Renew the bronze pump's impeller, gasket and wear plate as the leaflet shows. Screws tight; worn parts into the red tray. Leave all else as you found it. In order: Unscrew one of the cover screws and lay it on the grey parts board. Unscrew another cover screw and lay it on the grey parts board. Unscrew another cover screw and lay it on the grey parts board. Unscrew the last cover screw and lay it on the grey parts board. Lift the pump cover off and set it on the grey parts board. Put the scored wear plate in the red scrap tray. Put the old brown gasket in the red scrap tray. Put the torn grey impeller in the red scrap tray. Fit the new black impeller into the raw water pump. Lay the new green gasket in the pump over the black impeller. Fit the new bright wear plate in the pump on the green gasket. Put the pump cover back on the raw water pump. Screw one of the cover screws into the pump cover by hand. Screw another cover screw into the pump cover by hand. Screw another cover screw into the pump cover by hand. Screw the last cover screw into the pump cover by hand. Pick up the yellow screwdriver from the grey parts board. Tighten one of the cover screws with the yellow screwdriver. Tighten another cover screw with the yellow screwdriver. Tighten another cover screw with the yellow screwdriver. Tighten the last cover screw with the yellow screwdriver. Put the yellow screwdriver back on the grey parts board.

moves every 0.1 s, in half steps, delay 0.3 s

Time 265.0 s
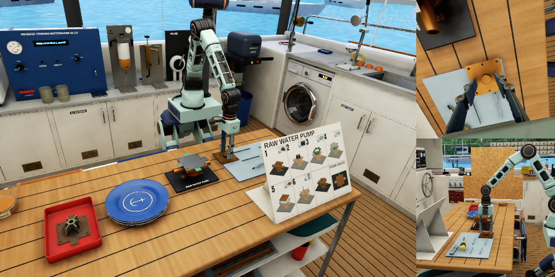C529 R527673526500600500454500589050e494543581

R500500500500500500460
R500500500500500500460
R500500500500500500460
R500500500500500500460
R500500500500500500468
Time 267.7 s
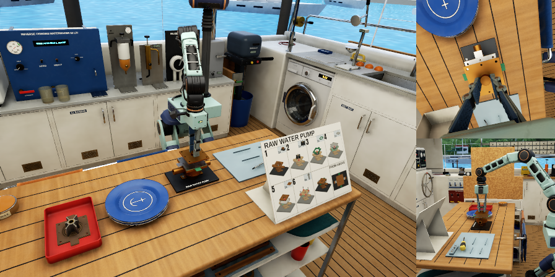C529 R488649487501600501454500589027e478551569

hold
hold
hold
R502506502
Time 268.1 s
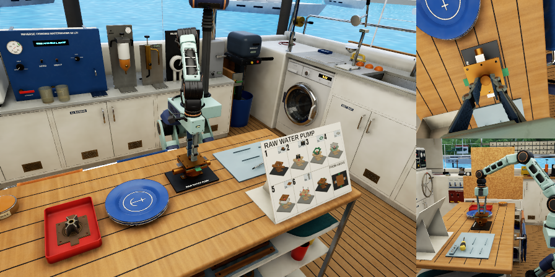C529 R488651487500600500454500589027e478551569

R502512502
R500510500
hold
R500498500
hold
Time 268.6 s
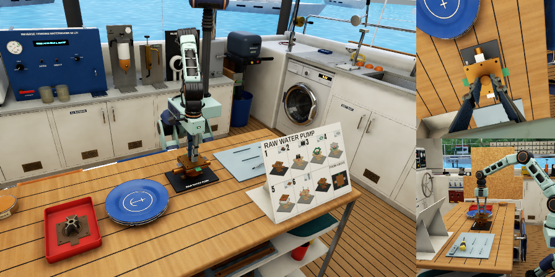C529 R488653487500600500454500589027e478552568

R500500502500500500519
hold
hold
hold
R500500500
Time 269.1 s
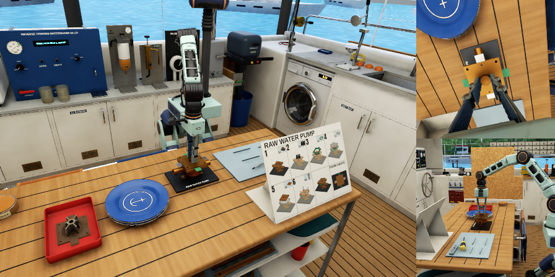C529 R488654487500600500454500589031e478552568

R500488500
R504476500
R520468507
R545470515500500500470
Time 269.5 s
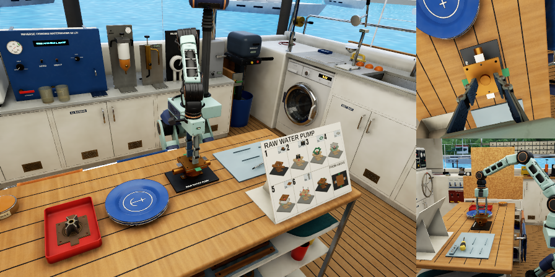C529 R488653487500600500454500589046e478552569

R580488525
R604508533
R619516538
R619516540
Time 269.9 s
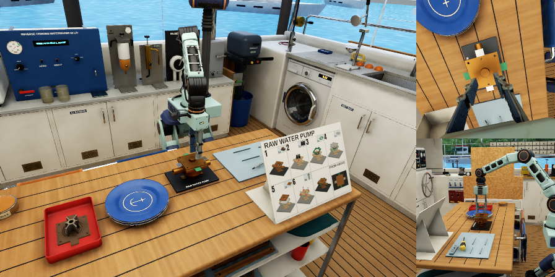C529 R495647489500600500454500589046e482549572

R619514538
R619514538
R617516539
R617516539
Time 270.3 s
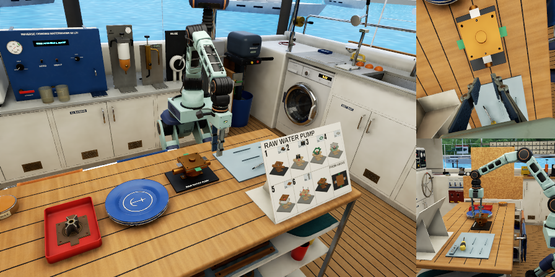C529 R520650497500600500454500589019e492548574

R621516538
R619516536
R621516538
R619516538
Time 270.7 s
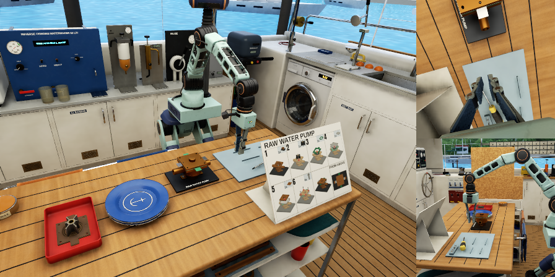C529 R546654506499600500454500589016e503550573

R617516539
R619516538
R619516538
R619516540
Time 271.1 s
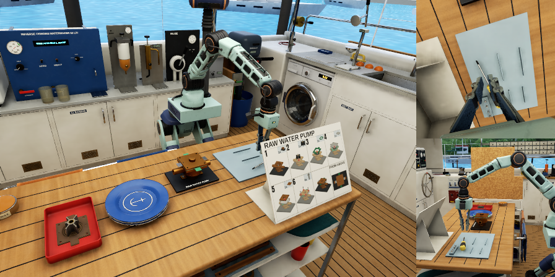C529 R571657514499600500454500589016e516557572

R615520539
R604526533
R572538521
R535542510
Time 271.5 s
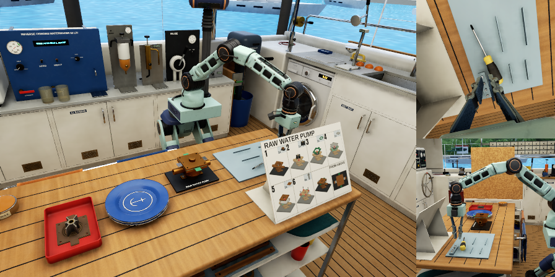C529 R597661522499600500454500589016e532568573

R512528503
hold
hold
hold
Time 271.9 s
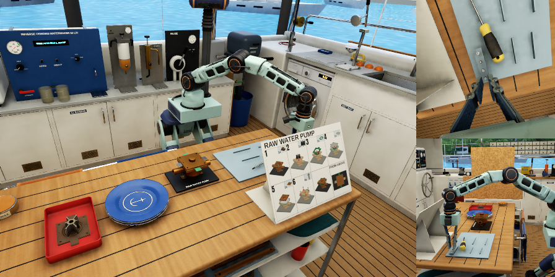C529 R610668526499600500454500589016e540576573

R498514498
R498524498
R498520498
R500506500
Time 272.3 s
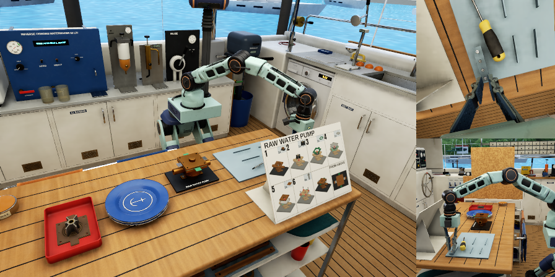C529 R610669526500600500454500589016e540576573

hold
R500500500500500500484
R500500500
hold
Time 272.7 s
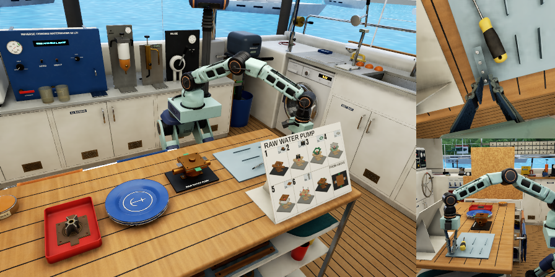C529 R610672526500600500454500589016e540577573

hold
hold
hold
hold
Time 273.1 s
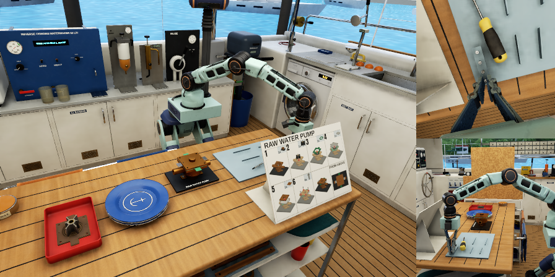C529 R610672526500600500454500589008e540577573

hold
R500488500
R500474500
R498454500
R490444499502496500500
R455446491502486500500
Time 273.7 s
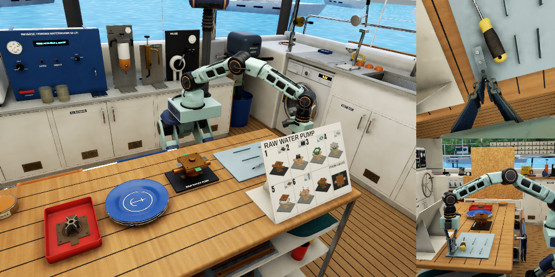C529 R610669526500600500454500589008e539576573

R417458483500474500500
R390470477500468500500
R380478476500464502500
R378486476502464502500
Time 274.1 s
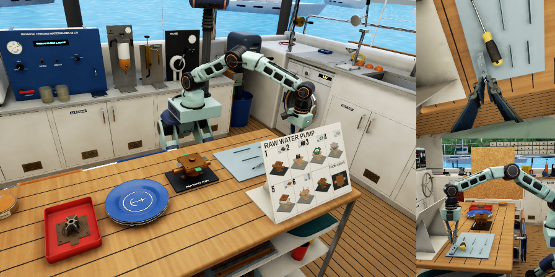C529 R601659524500600500445501584008e531566574

R378486474500464502500
R378486474500464502500
R382486476500464502500
R378486476500464502500
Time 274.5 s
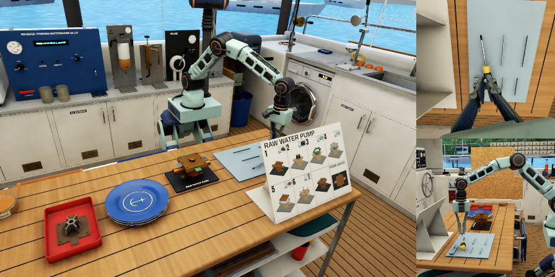C529 R574655519500600500425501566008e513554574

R378484474500464502500
R380484474502462502500
R380486476502464502500
R378486476500464500500
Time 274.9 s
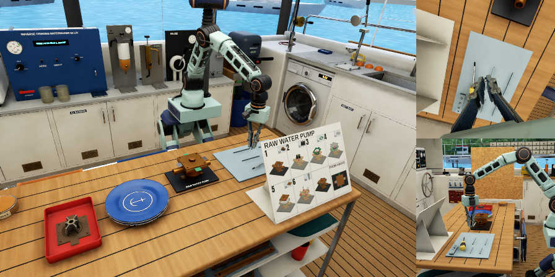C529 R548652514500600499410501543008e497547576

R380486476500464500500
R382486476500464502500
R382486476500464502500
R380486476500464502500
